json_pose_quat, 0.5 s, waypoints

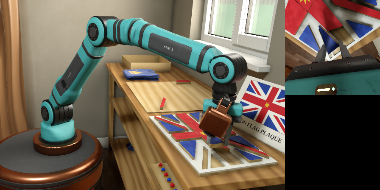R 208 -924 817, 0 1 -100, 62 -78 -1, 41. Camera -480 -1409 1202, 59 75 -30, 79 -61 5
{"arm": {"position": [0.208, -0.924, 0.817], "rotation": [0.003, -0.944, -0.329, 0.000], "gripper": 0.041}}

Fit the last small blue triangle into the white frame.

{"arm": {"position": [0.172, -0.963, 0.800], "rotation": [0.002, -0.945, -0.328, 0.001], "gripper": 0.031}}
